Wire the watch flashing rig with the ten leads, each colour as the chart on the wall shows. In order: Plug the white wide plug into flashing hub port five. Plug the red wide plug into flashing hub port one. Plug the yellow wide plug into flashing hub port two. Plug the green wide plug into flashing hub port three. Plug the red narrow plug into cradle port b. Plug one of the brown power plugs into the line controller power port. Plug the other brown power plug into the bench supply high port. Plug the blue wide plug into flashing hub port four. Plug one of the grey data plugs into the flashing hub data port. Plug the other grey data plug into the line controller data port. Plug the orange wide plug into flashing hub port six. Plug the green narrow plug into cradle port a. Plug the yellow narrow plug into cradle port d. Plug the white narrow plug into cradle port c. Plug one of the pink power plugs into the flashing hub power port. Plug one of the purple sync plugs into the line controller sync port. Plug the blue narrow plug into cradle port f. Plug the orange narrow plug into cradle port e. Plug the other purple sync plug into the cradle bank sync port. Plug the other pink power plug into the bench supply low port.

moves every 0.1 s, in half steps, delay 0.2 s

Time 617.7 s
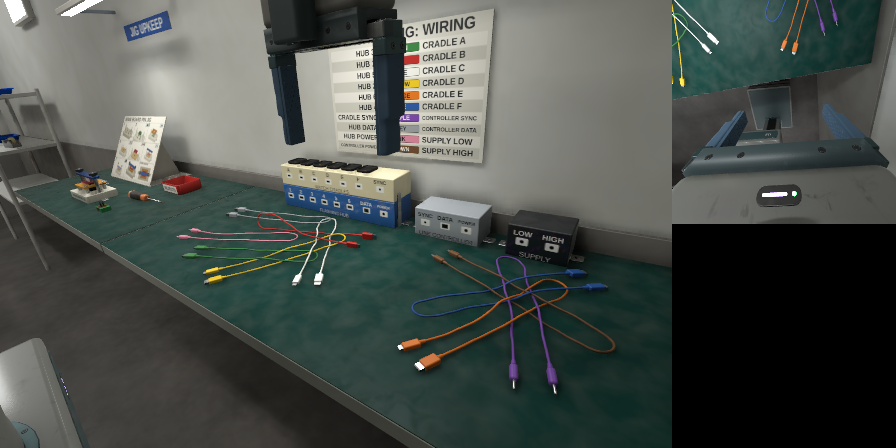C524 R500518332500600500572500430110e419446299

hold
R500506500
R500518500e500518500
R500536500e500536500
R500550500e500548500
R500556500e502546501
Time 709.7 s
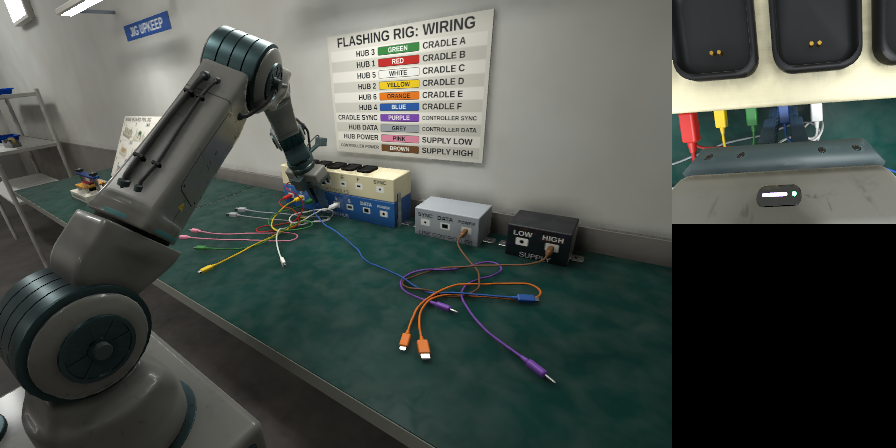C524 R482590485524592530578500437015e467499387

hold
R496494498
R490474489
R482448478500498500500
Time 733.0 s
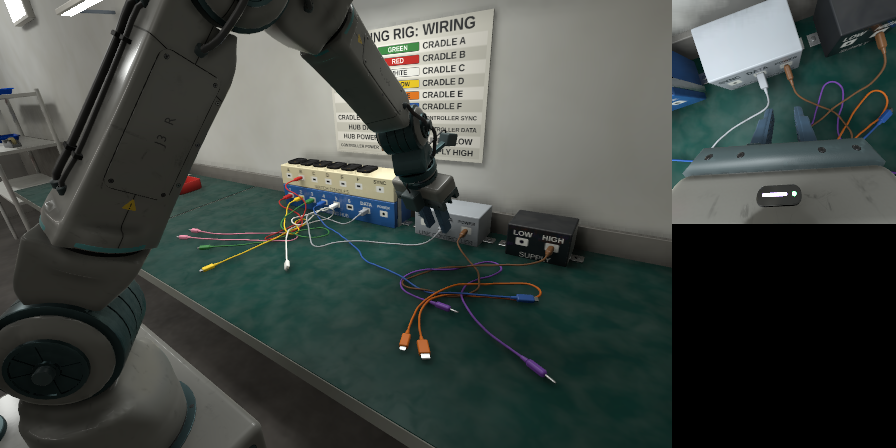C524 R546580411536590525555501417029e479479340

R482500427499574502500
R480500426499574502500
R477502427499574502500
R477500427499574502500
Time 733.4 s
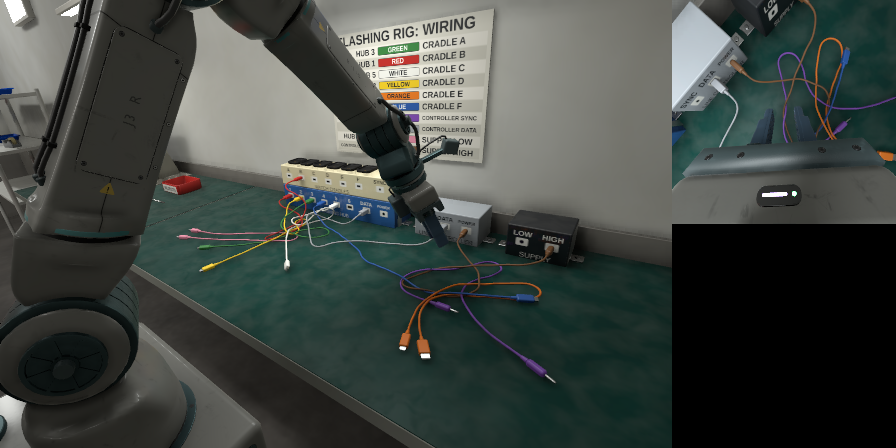C524 R542580396543590504507501400029e467473346

R479500428500574500500
R477500427498574499500
R475502428499574502500
R474502430499574502500
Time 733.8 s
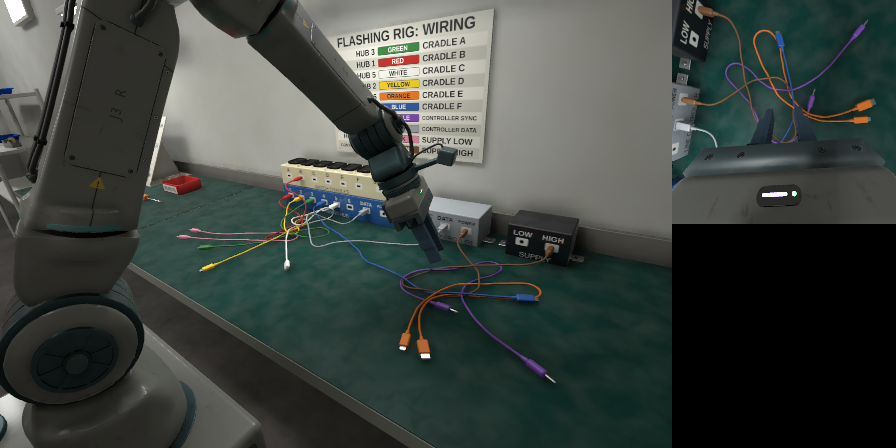C524 R538580382539590483457501410029e461471348

R474500430499574502500e506500496
R474502430500574500500e510502494
R474504430500574500500
R472508433499572502500
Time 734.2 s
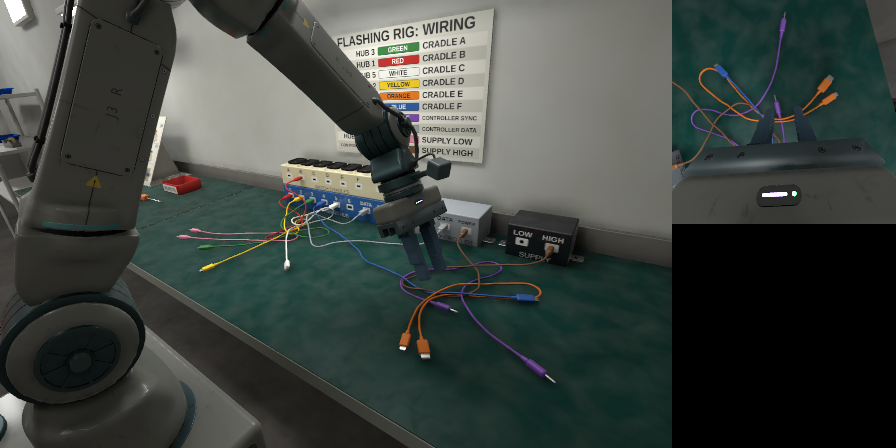C524 R532580368525590465418500442029e461471348

R472512438499570502500
R475522441500560500500
R479536448500544500500
R485542462500524500500
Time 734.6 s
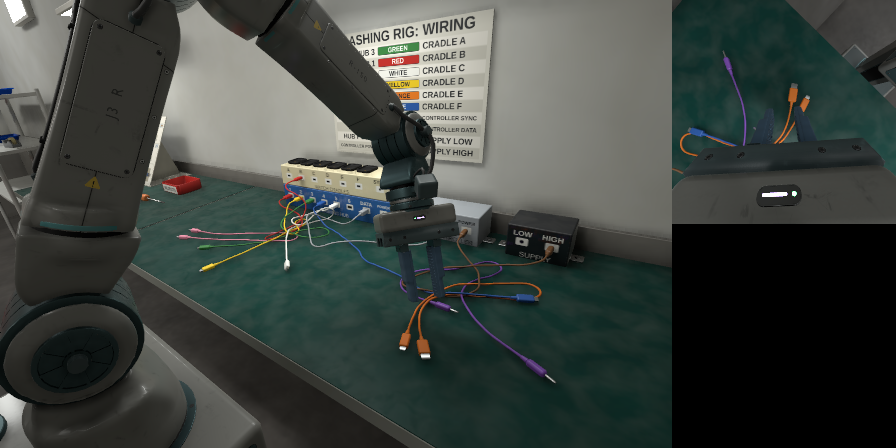C524 R527582354505590458401500489029e463472347

R493542481500510500500
R498530495
R500516500
R500506500
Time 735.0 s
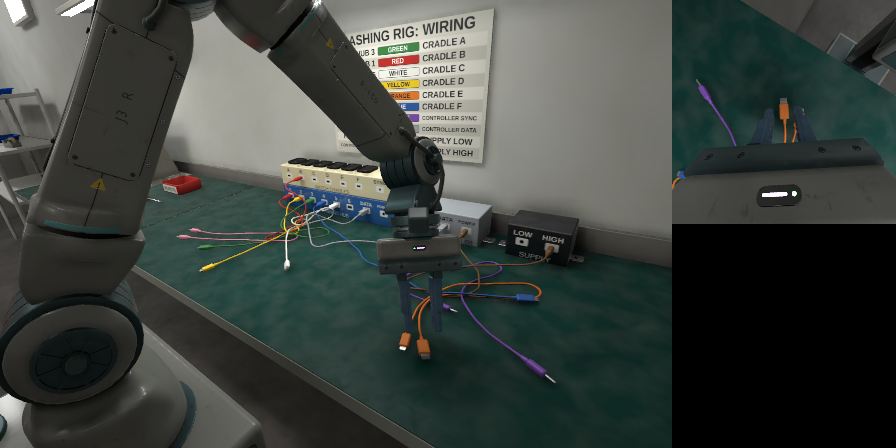C524 R524590348499591457400501505029e466474348

R500502500
hold
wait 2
R501500498500500500497
R500504496
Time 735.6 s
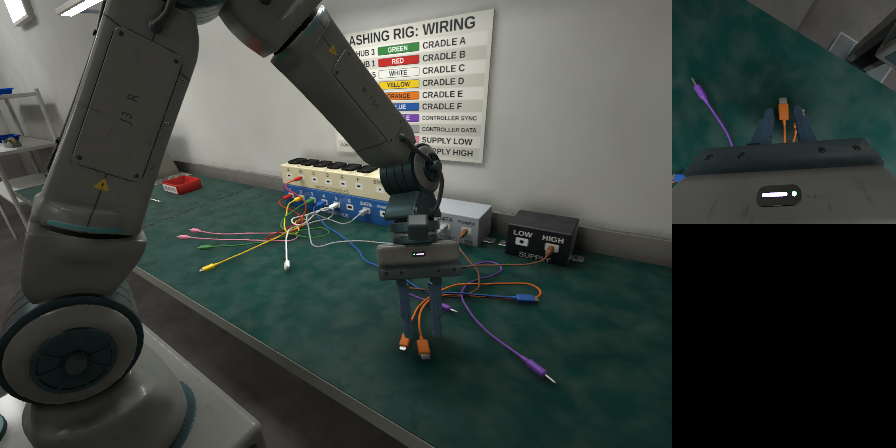C524 R524591348499590457400501504029e468475349

R500506491500502500497
R500506491
R502506492499502502500
R500506491499502502500
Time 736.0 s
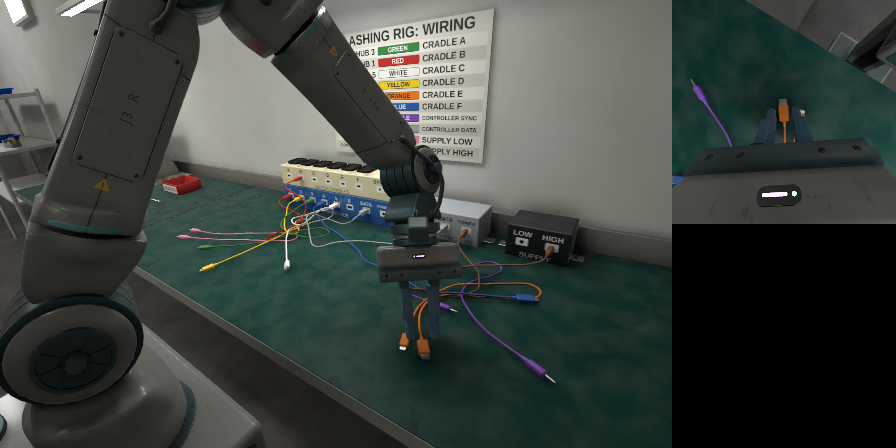C524 R524592347499590457400501505023e468475349

R501506489
R501506489500502500500
R501508494
R501510498
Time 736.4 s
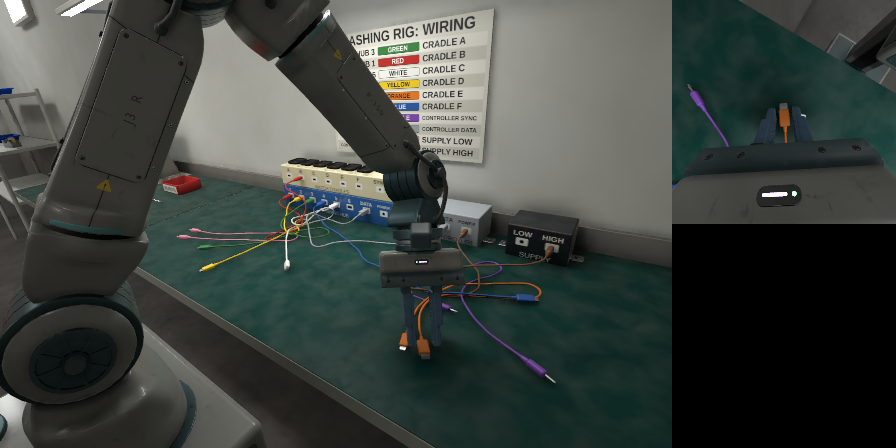C524 R524593345497590457400500506023e469475349

R500512500
R500512500
R500512500
R500512500
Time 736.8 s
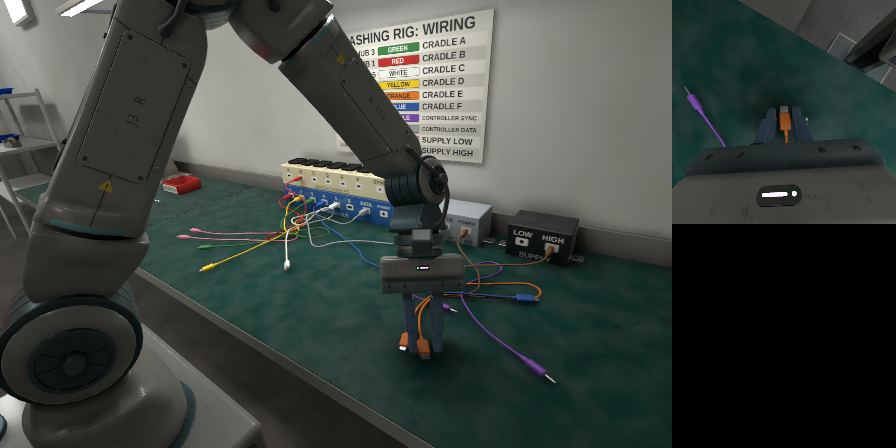C524 R524595344497590457400500507023e470476349

R500512500
R500500500
hold
hold
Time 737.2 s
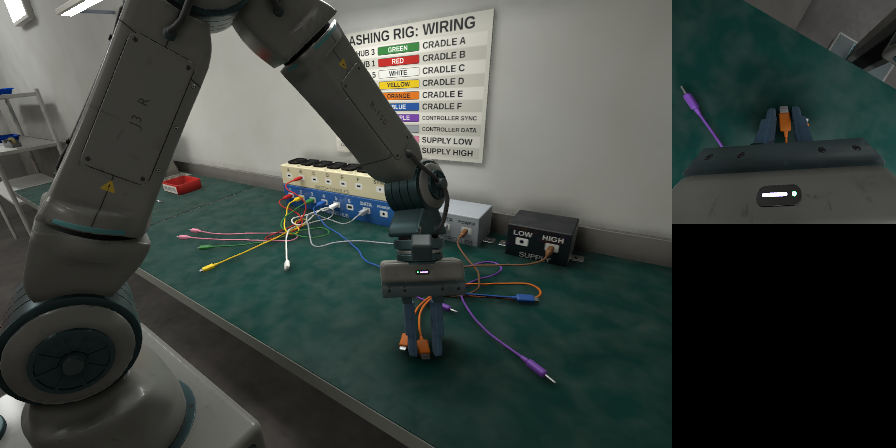C524 R524596344497590457400500507023e471477350

hold
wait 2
R500500509
R500500518
R499500520
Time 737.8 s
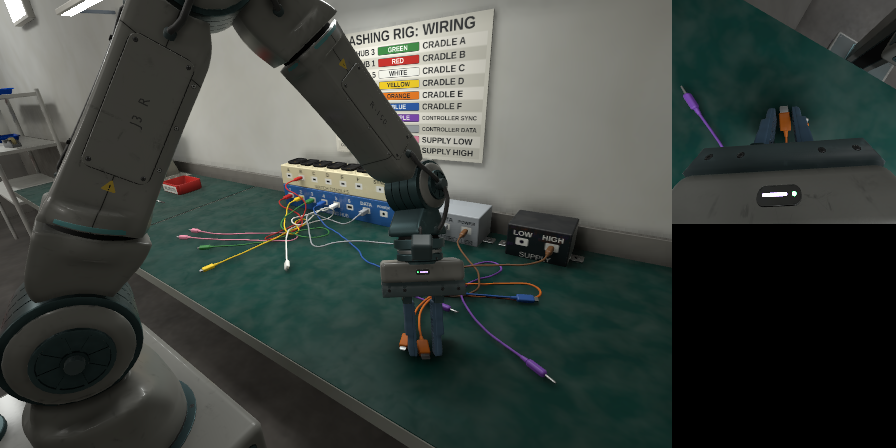C524 R524596344497590457400500507023e471477350

R499500511500500500497
hold
R500500500500500500497
hold
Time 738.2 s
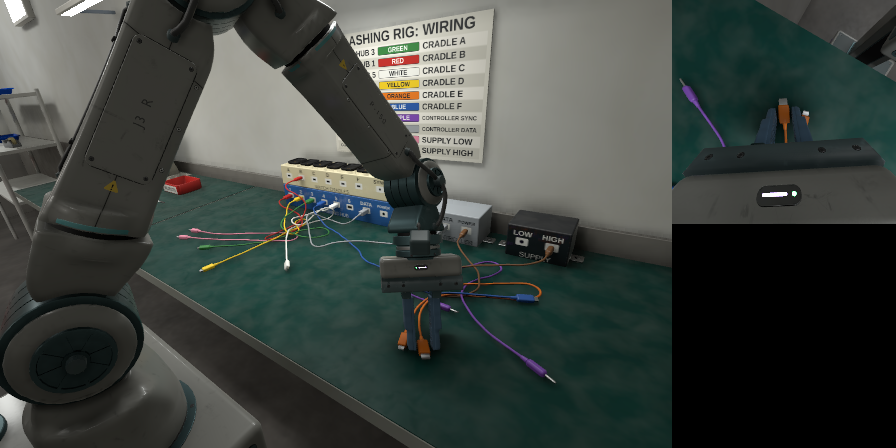C524 R524596347497590457400500507020e471477351

R500500500500500500497
hold
R500500500500500500497
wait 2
R498472504500500500492
R495444511500496500492
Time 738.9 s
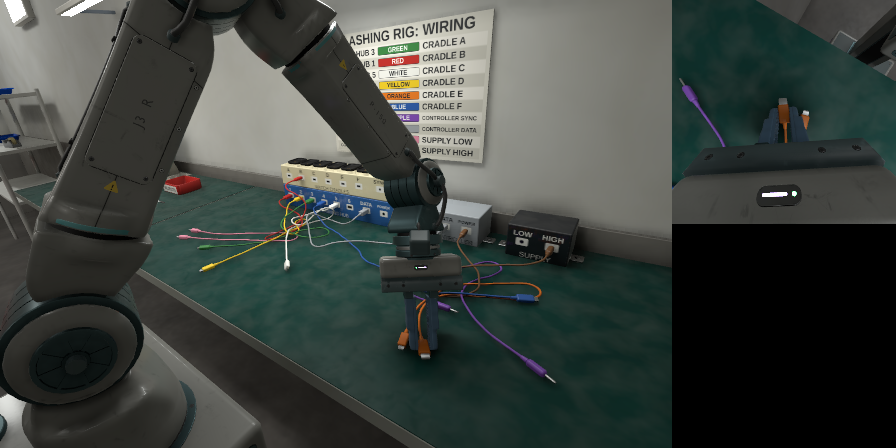C524 R524596347497590457400500507015e471477351

R488428534500482500493
R480438559500464500500
R476458582500446500500
R474478592500436500500
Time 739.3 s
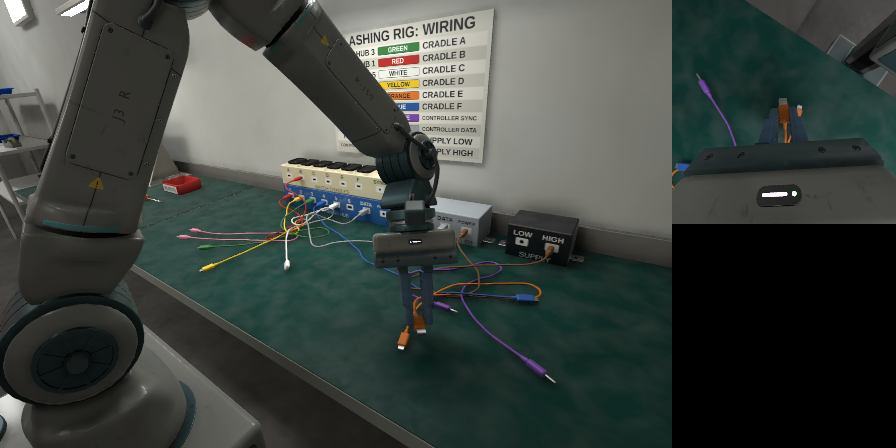C524 R523586352501590457400500499015e465473349

R472494595500430500500
R473500598500428500500
R470500599500428500500
R470500599500428500500
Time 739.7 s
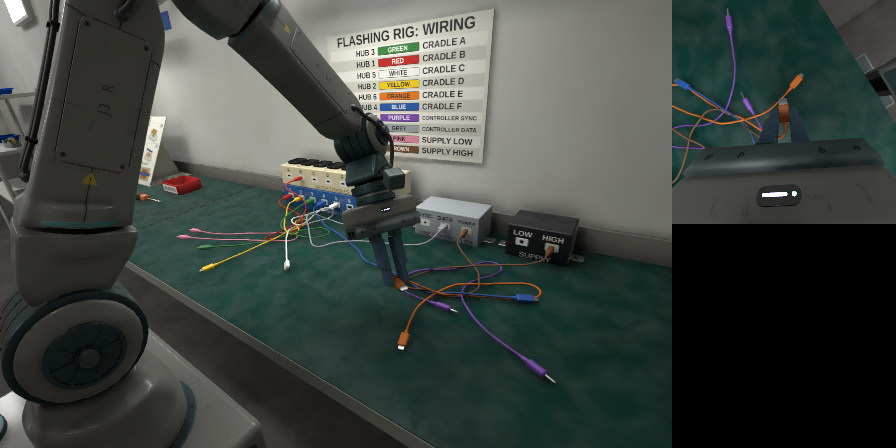C524 R518582370519590461410500455015e456470349

R469500601501430498500
R469502601501430498500
R469502602500428500500
R467502602500428500500
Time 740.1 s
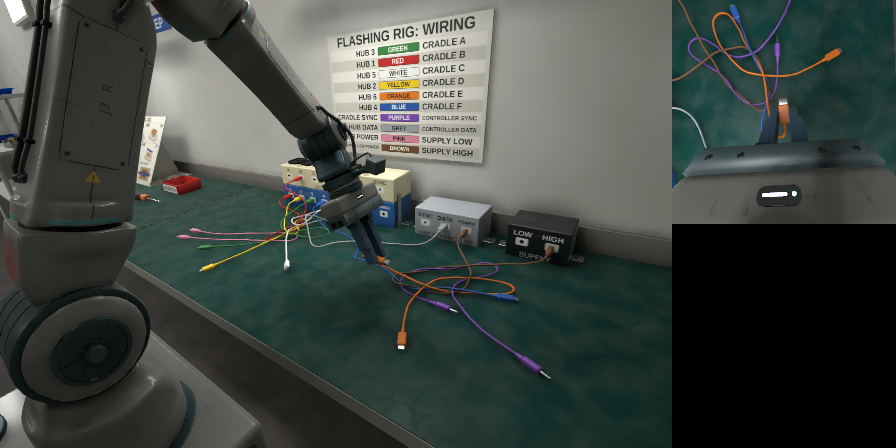C524 R512582390536590475442500418015e452470352

R467500602502428501500e501502507
R465500601502428501500e505504507
R467500602502428501500
R464502603500428500500
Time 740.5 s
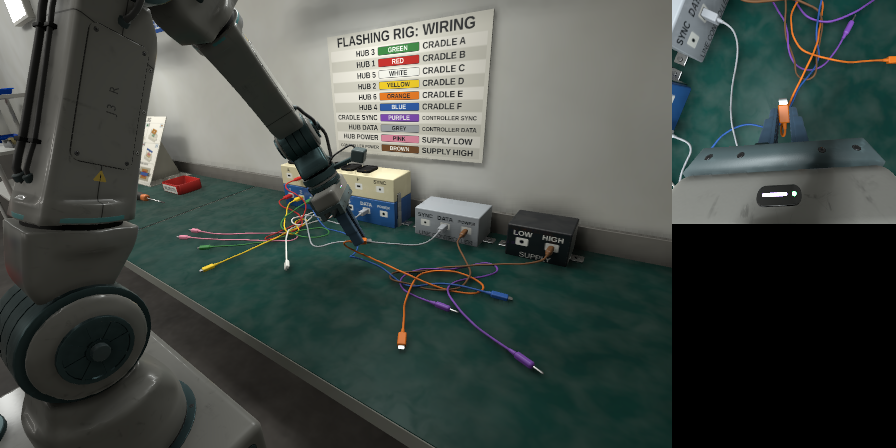C524 R505582411543590495489500401015e450470355

R461500603500430500500
R462502602500430500500
R462502602503430499500
R465504601503432499500
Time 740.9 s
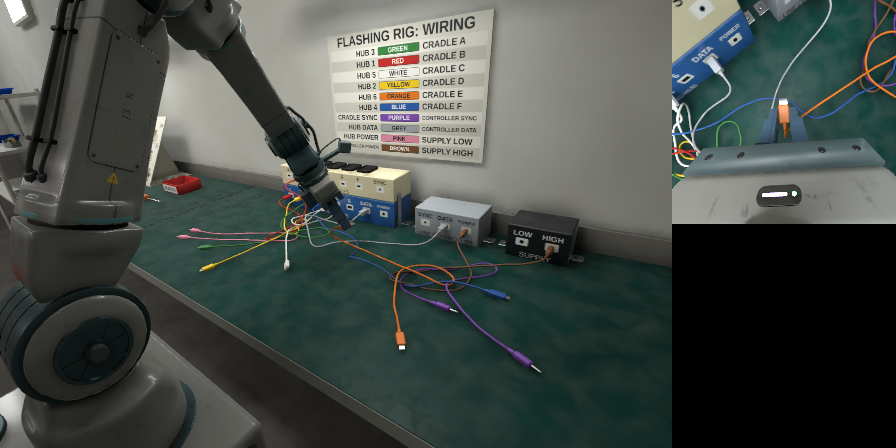C524 R498582432540590516538499407015e452472358

R471508602502444501500
R482514602502458501500
R506526589500476500500e549550550
R523530571
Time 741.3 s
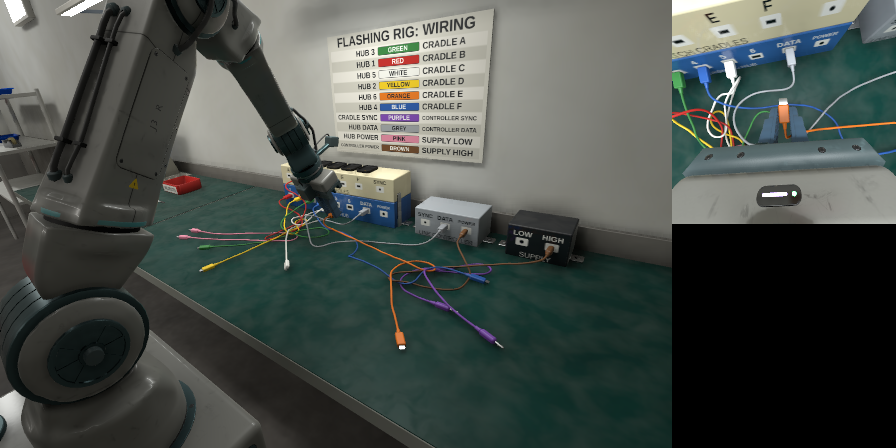C524 R492584452530590532573500432015e459477363

R530524548
R524512529
R513502515
R507498508
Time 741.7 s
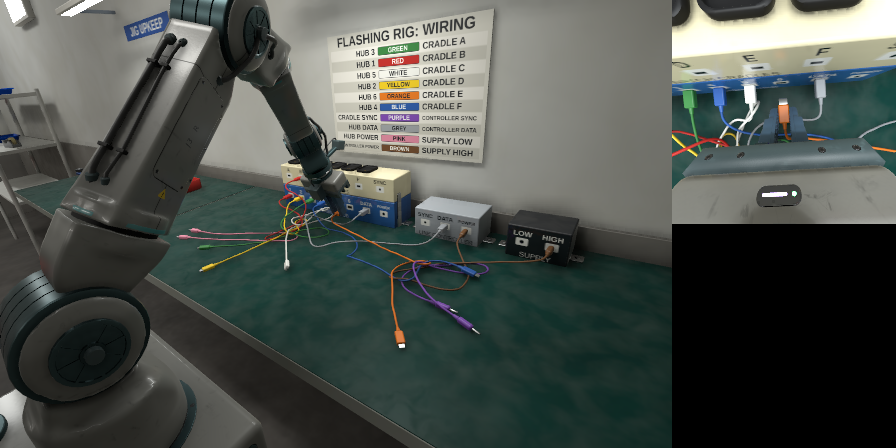C524 R496589465527590533578500437015e467486373

R503500504502500501500
hold
R500500500
hold
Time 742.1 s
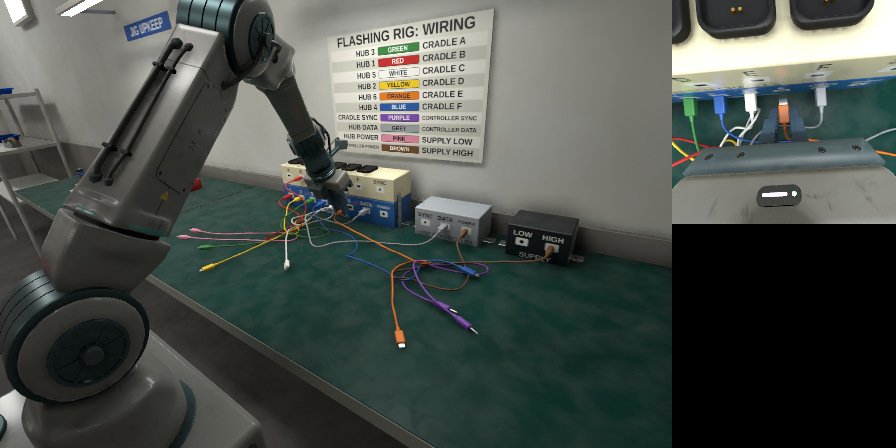C524 R497589467527590534578500437015e468488374

hold
hold
hold
R503498504
R505498509
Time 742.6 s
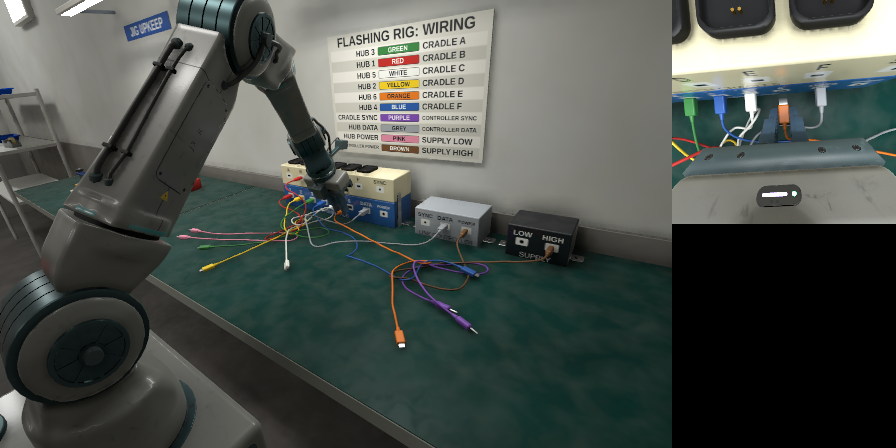C524 R497589467527590534578500437015e468488374

R509500513
R511500514
R511500514500502500500
R511498514
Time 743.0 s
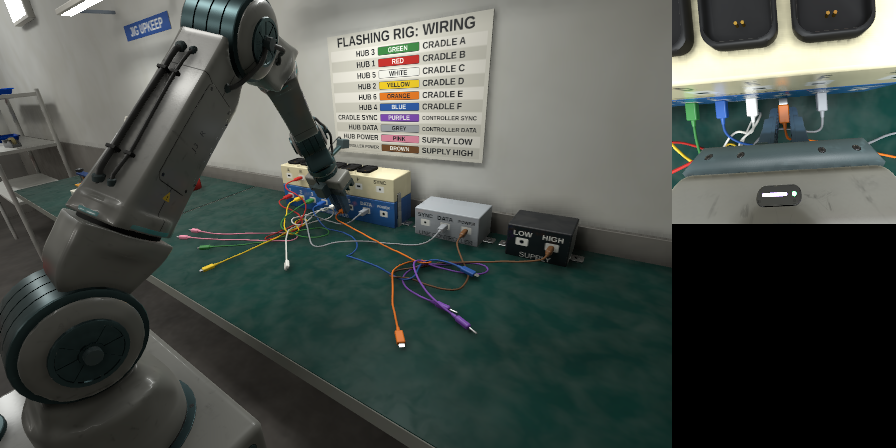C524 R499589469527590534578500437015e469489375

R514500518
R518500522504500497500
R517500519
hold
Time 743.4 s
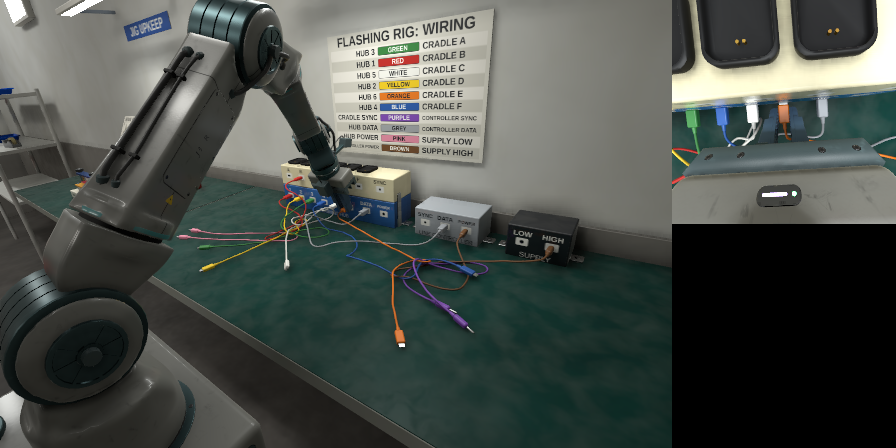C524 R500589471527590533577500437015e470491376

R505500507503500499500
R498500499
R497500496502500501500
R499500497500500500500
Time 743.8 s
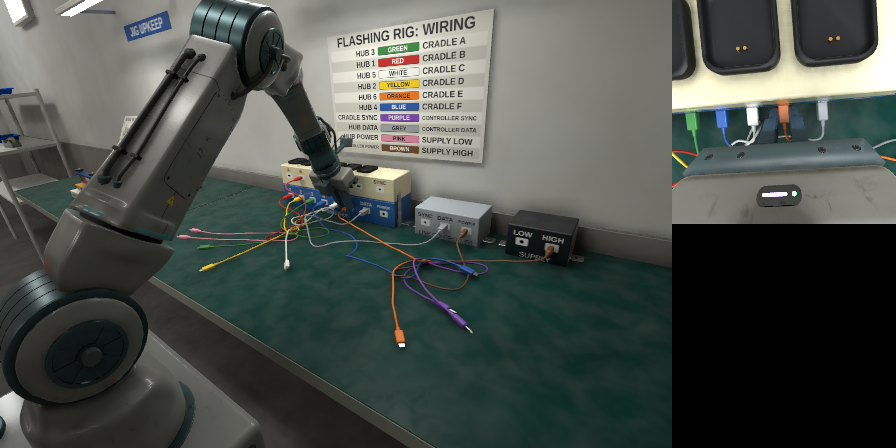C524 R500589471527590533577500437015e471491377

hold
hold
R499500497500500500511
hold
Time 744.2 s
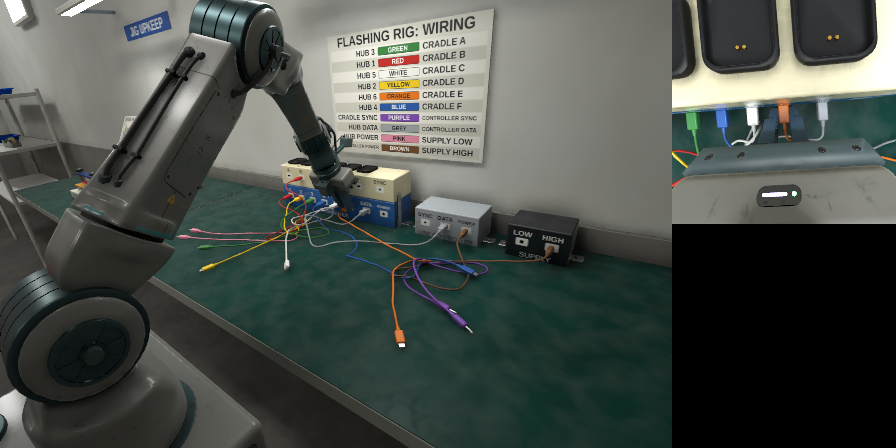C524 R500589471527590534578500437015e470491376

hold
R500498500
R494488495
R482468487
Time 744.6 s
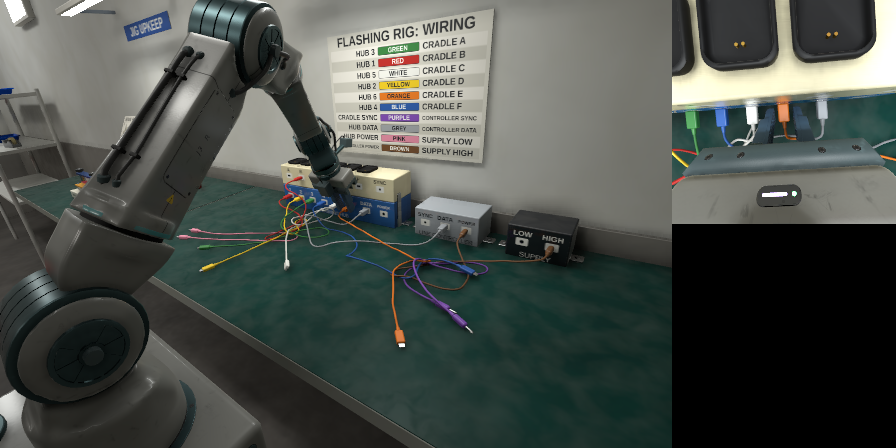C524 R500589471527590534578500437026e470491376

R460456476500494500500
R436458471500486500500
R420472473497470501500
R416484477497452501500e507478459
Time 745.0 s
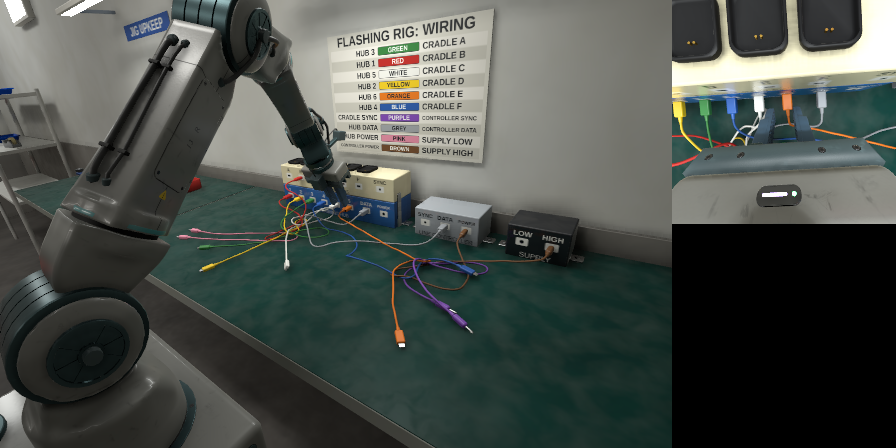C524 R495583468526590535579500439026e468487373

R417494483497438501500
R417498483497432501500
R413500483496430500500
R414502481496430500500
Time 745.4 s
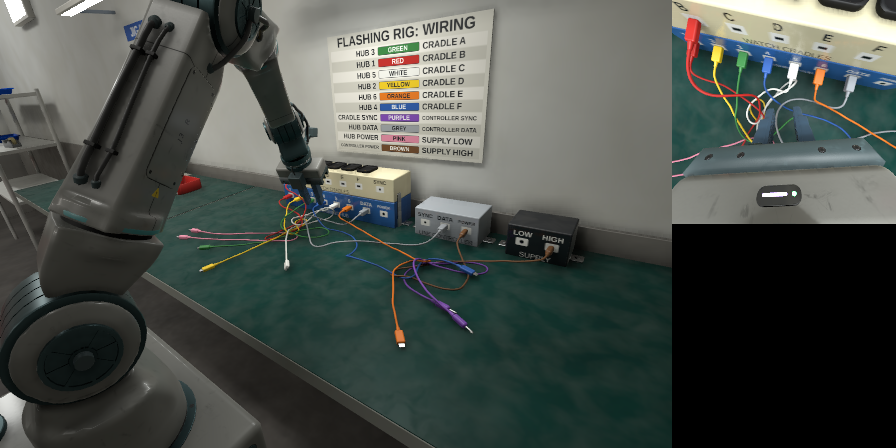C524 R478579463513591540595500469026e467481365

R415502479497430501500
R415502479497430501500
R416502477496430500500e552534498
R415502479496432498500e550540506
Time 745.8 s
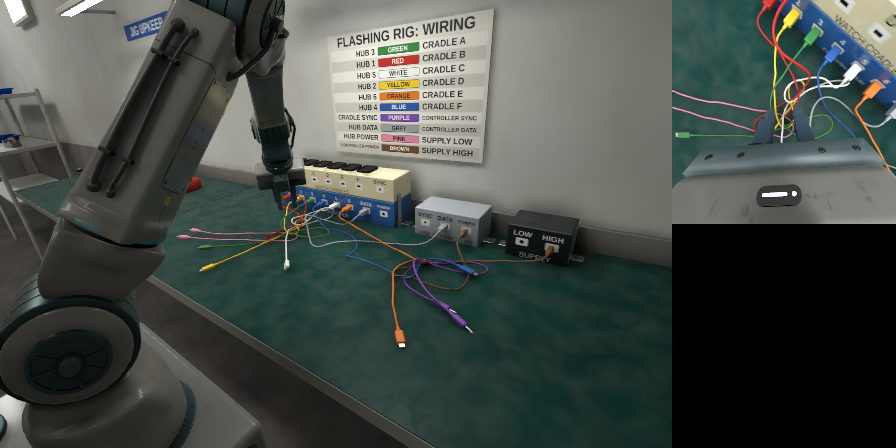C524 R461579460494592540599500517026e474483360

R417502478498432499500e542542514
R416502475498430499500
R416500475496430498500
R416500475496432498500
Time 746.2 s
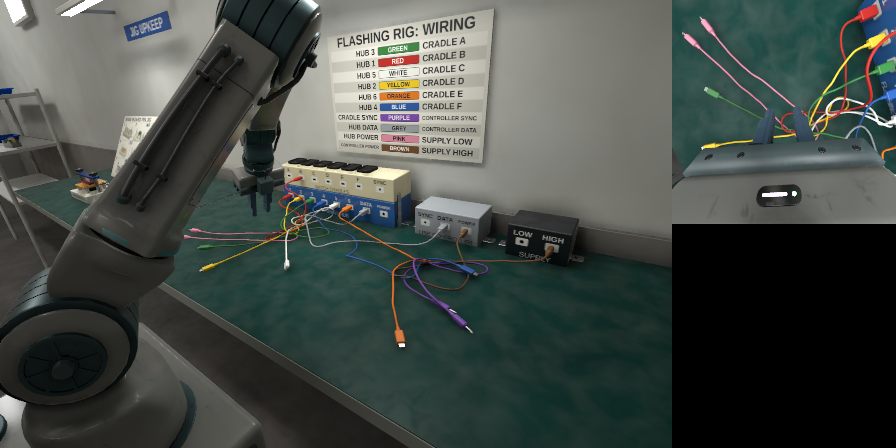C524 R444580455478593531579499561026e483490361

R418502476496432498500
R421504475499430497500
R423508476499432497500
R424514477499438497500e495542553
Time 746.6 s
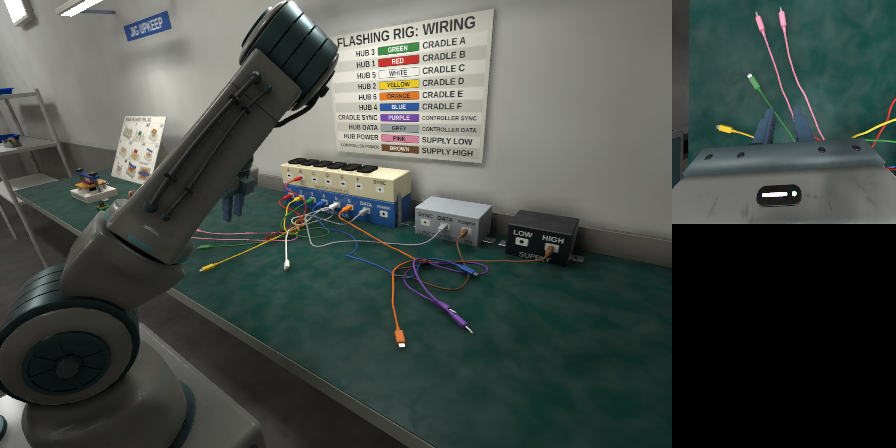C524 R427580451468593515542500591026e487497367

R434526480498452499500
R446540483500468500500
R463544489500482500500
R480538495
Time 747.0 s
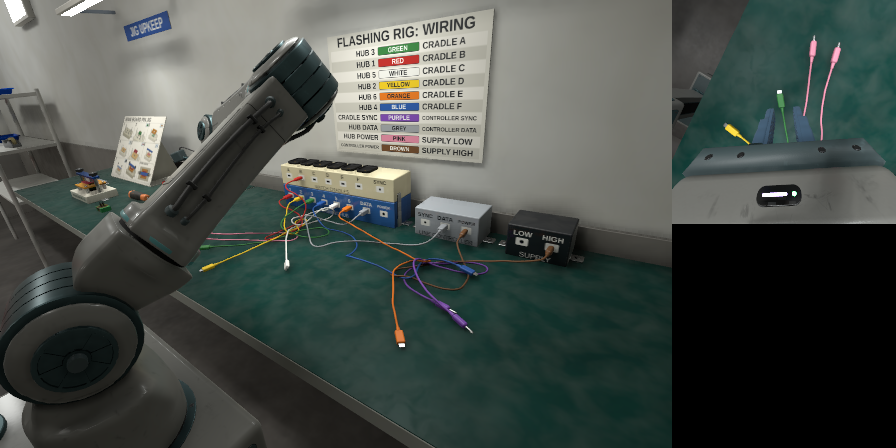C524 R413584446466594501504500600026e486505378

R496526498
R501516498
hold
hold
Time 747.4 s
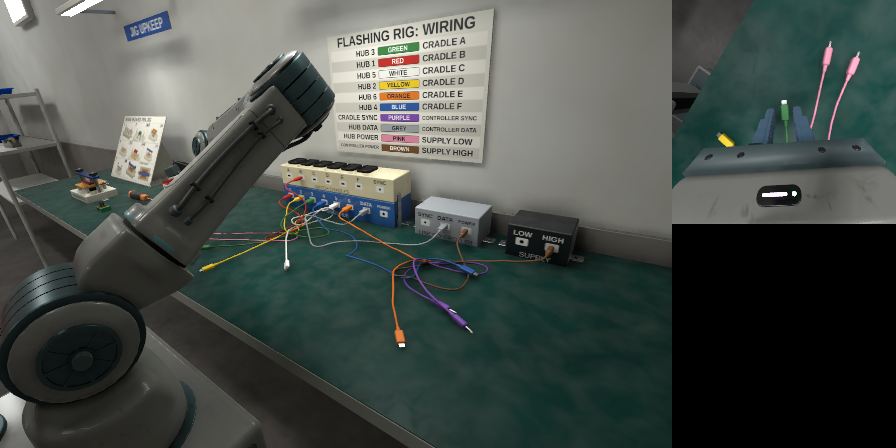C524 R409591445466594499499500600026e484509382

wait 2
R500504500
R500508500500502500500
R499510502
R501510503
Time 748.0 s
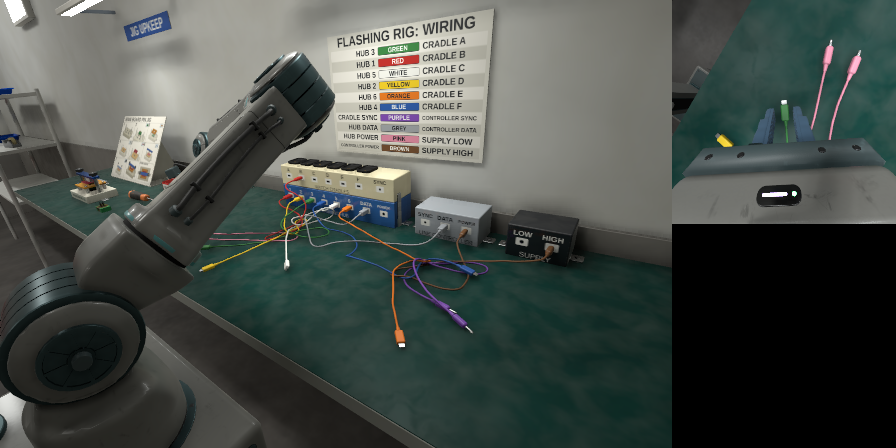C524 R409592445466594500499500600026e484509382

R501510503
R500510500500502500500
R500510500
R500512500
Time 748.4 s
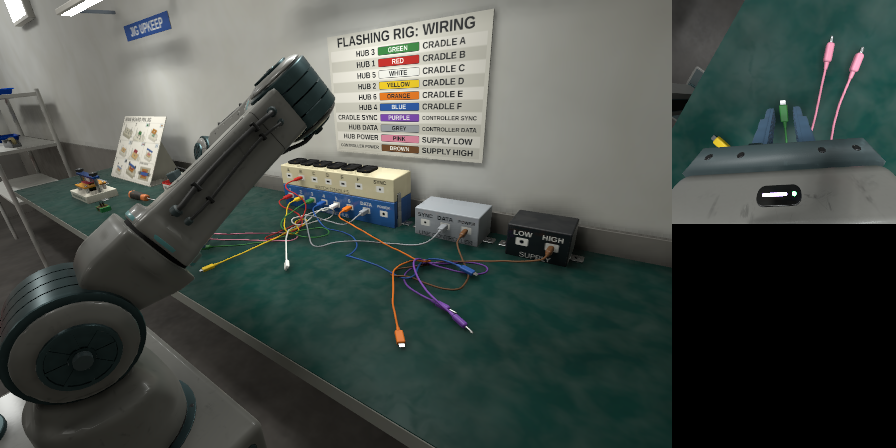C524 R409594446466594500500500600026e484510383

R500512500
R500512500
R500512500
R500512500
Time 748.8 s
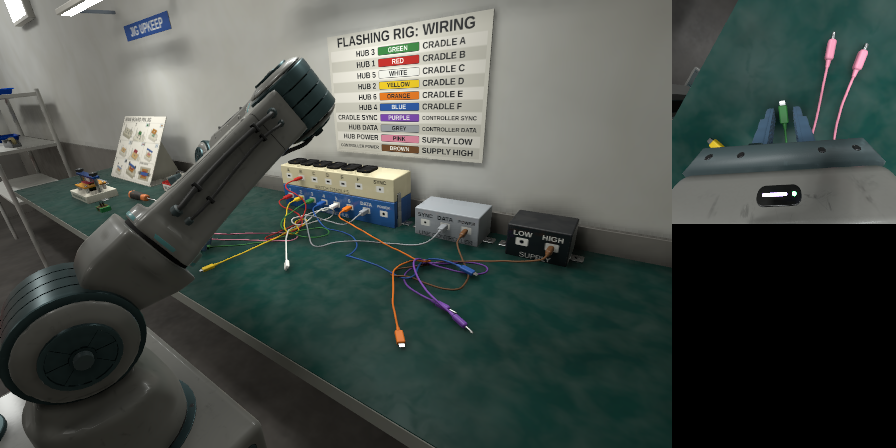C524 R409596446466594500500500600026e484511384

R500500500
hold
hold
hold
